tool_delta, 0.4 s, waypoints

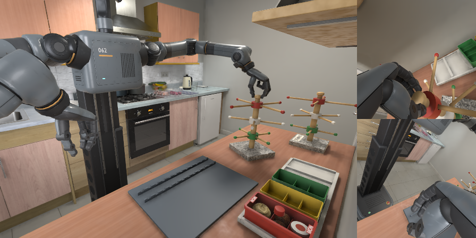R -264 216 438, 0 100 0, 29 0 96, 22, tips 17 28 123, 25 67 125, 6 66 125, -13 40 66. L 401 155 906, 4 100 4, -87 2 49, 24, tips 17 -27 124, 25 -67 124, 6 -67 124, -14 -42 57. Base. Camera 474, 0 30 95, 100 0 0

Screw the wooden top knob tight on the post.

R500499500500500500499t500499501i500501501m500499500r500500499 L502500500498499483506t500502500i500498500m500496500r500501500 B500500500
